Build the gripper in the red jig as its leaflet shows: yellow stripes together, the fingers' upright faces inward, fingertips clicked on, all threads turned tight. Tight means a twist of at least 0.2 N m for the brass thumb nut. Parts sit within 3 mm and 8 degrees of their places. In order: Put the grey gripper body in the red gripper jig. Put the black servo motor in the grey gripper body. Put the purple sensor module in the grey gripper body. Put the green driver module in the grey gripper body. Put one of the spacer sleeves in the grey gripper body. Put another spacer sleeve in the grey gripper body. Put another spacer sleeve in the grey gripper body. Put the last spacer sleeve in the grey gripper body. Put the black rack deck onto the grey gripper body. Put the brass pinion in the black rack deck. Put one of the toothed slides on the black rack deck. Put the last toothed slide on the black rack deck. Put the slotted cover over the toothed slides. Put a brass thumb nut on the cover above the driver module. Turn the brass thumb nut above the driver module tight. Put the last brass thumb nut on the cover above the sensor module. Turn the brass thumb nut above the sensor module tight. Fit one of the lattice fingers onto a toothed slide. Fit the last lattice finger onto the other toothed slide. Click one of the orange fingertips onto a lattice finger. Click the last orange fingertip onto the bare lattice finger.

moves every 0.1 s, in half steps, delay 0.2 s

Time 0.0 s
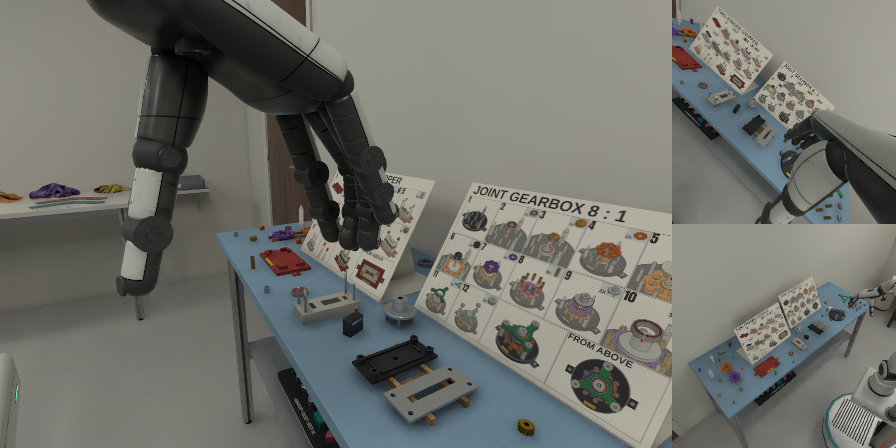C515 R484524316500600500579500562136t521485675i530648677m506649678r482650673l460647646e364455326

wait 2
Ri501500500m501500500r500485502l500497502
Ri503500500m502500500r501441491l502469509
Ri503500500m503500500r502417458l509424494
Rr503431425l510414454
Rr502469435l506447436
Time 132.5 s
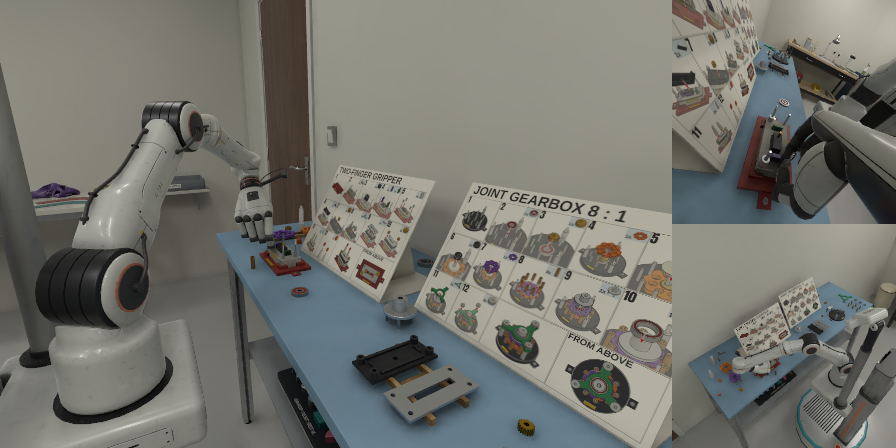C515 R449591508518598497519493402000t524551654i526580656m509564589r486561579l469559572e415501443

hold
hold
Rt502505499
hold
hold
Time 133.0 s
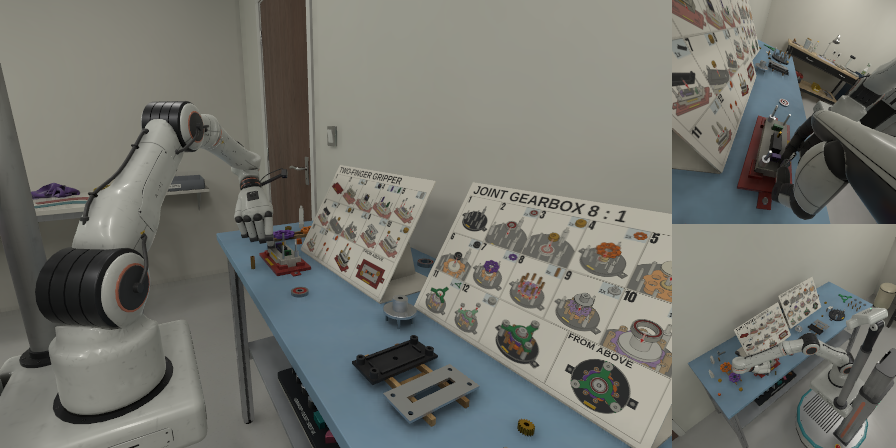C515 R449591508518598497519493402000t524551654i526580657m509564589r486561579l469559572e415501443

hold
Rt500502499i500497498
Rt500499500i500501500
hold
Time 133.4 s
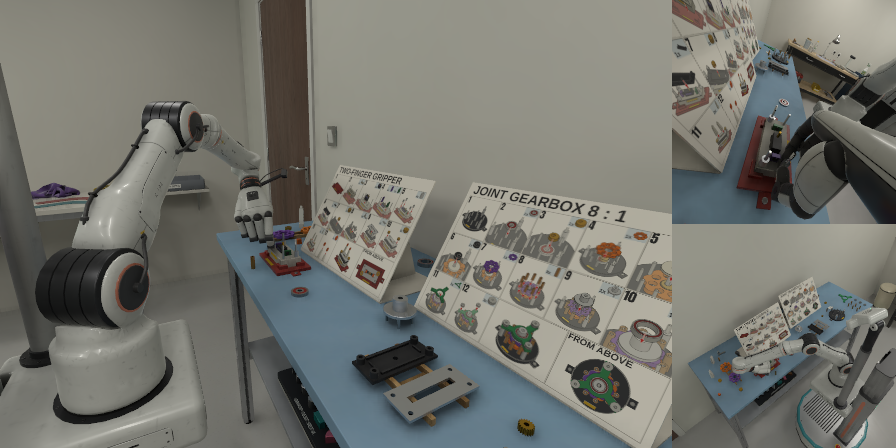C515 R449591508518598497519493402000t525552654i526580657m509564589r486561579l469559572e415501443

Rt500498500i500501500
Rt500497500i500502499
Rt500495500i499504499
Rt500493501i499507500m500499507r500500504l501497504
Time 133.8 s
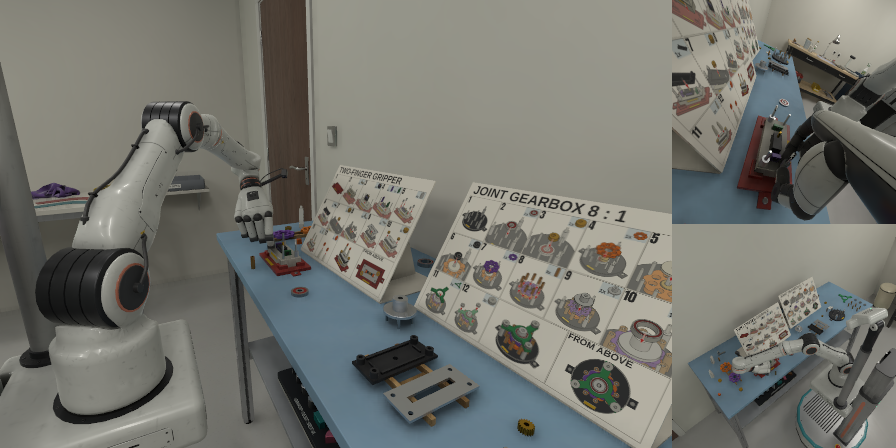C515 R449591508518598497519493402001t524550654i526582657m509564589r486561579l469559572e415501443

Rt500497501i499505501m500497510r500498505l501496505
R499498496i500502500m500499512r500497510l501498507
Rm500500509r500499506l501499504
Rm500502505r500500505l501500503
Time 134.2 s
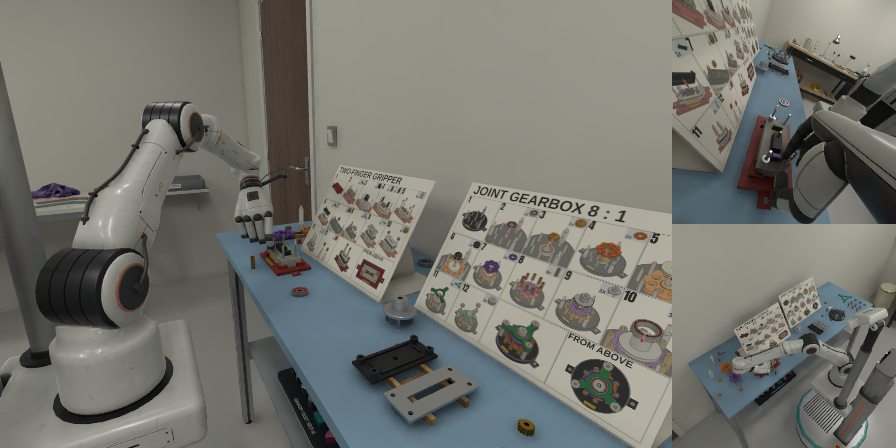C515 R449591508518598497519493402009t524544655i525589657m509561597r486559584l469556577e415501443

Rm500500503r500500503l500500502
Rr500500503l500500503
Rr500500503
Rr500499502l501500503
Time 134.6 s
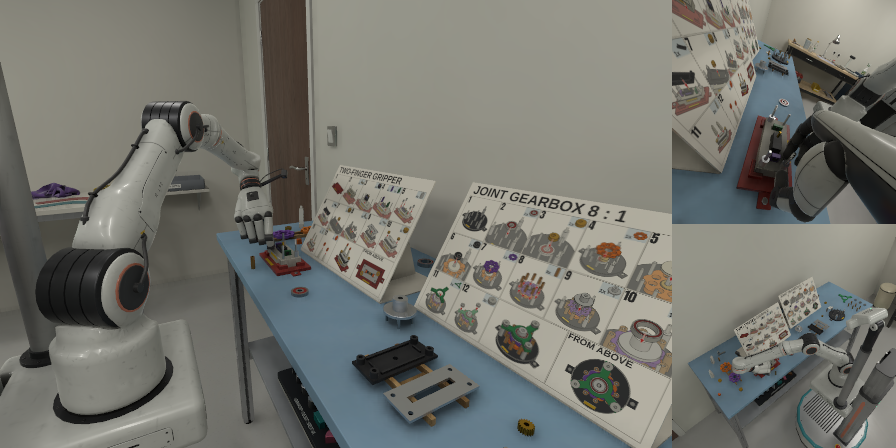C515 R449591508518598497519493402009t524545655i525589656m509562605r486558591l469555582e415501443

R501490498r500499502
R499476498
R499460498
R499448498t500499500i499501500
R501440498t500496500i499504500
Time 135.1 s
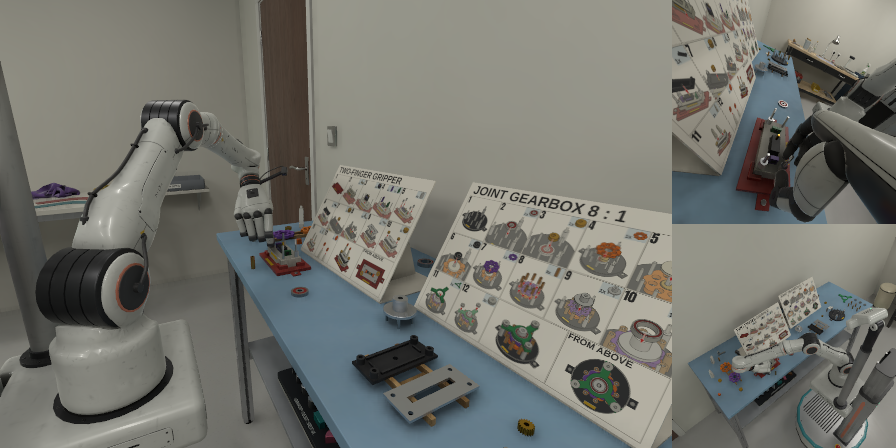C515 R449586508518598497519493402009t524545655i525589656m509561605r486557594l470555585e415499442

R501438496
R508430491498498501500
R521418486499492502500
R544414473500482506500
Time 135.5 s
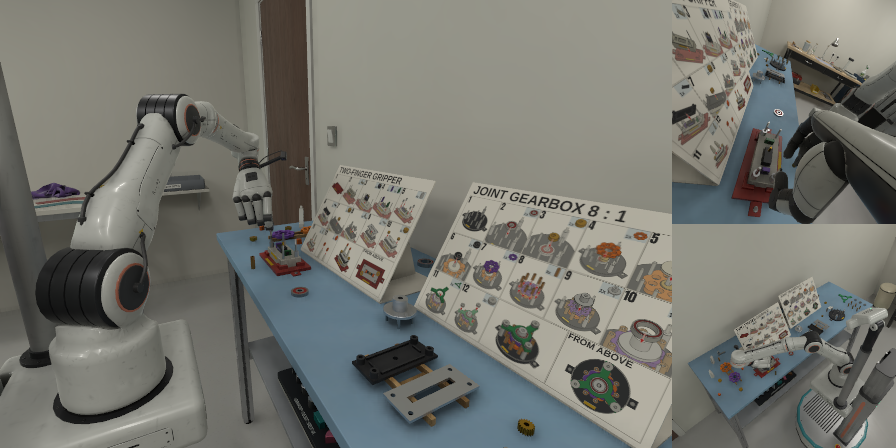C515 R450572508518598497520493402014t524541655i524592656m509561605r486557594l470555585e415496439

R565416459501472510500
R581422448499464513500
R590430445498460513500
R594438444498458513500
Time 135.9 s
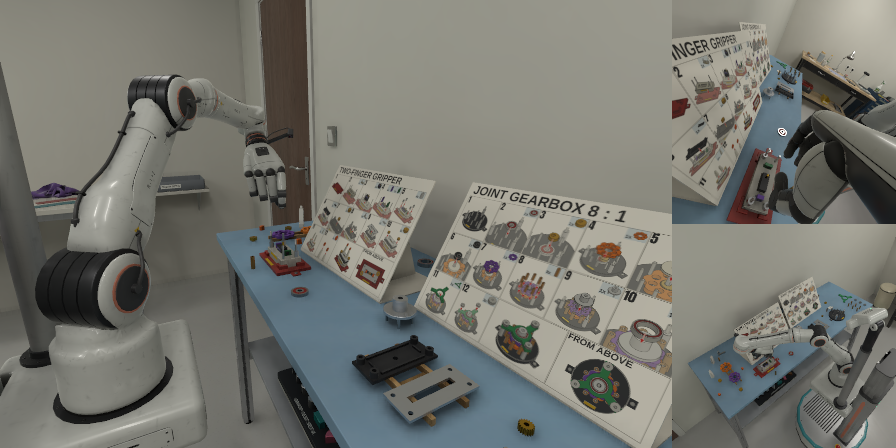C515 R461556502512599500536496407015t524541655i524593656m509561605r486557594l470555585e417490431

R597442445496456514500
R595440448493456512500
R592436451493456510500
R595432452494454508500
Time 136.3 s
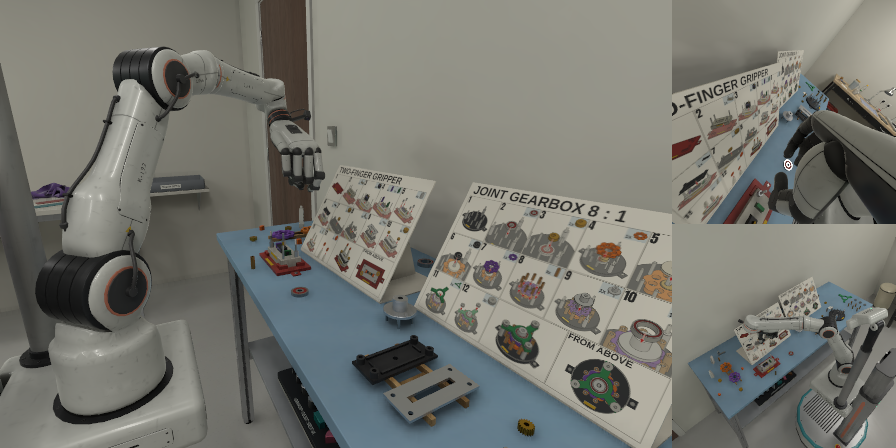C515 R480543491499600499564500423015t524541655i524593656m509561605r486557594l470555585e421481417

R593436455495456505500
R596446452495456505500
R601456446498456507500
R606470443500458506500
